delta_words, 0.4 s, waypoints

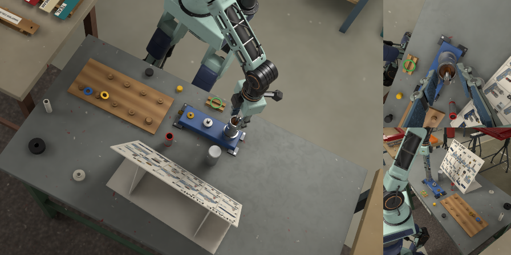R 316 1319 628, -1 100 1, 30 1 -95, 41. Base. Camera 1495, 11 91 40, 99 -12 0

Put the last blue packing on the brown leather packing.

R left 5 up 43 away 1 tipaway 0
